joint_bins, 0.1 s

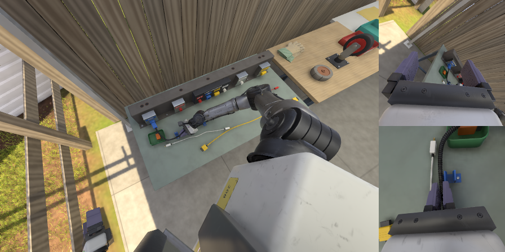R joints 9 52 -55 95 -87 23 -66, 368 -238 31, 32 67 -67, 90 -43 0, 9. L joints -17 6 18 131 -123 52 4, 412 276 280, 88 -41 -24, -14 -70 70, 94. Torso joints 575. Base. Head -57 69. Camera 190 -47 838, 20 -30 -93, -84 -54 0

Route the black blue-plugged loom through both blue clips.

129 130 127 131 125 128 133 0 128 128 128 128 128 128 128 255 128 128 128 128 128 128
